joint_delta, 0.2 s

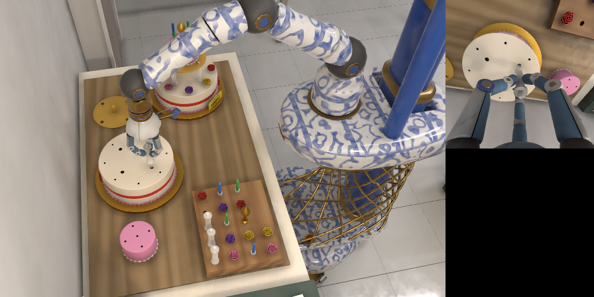R joints -5 47 5 72 -4 61 -62, 627 80 184, 1 1 -100, 31 95 1, 10, tips 0 -12 146, 12 6 146, -12 7 146. Torso joints 534. Base. Camera 580 899 1217, -12 -60 -79, -98 19 0

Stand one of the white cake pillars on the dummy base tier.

R500505500506499489501490t500515492i481489487m520489487 B500500500
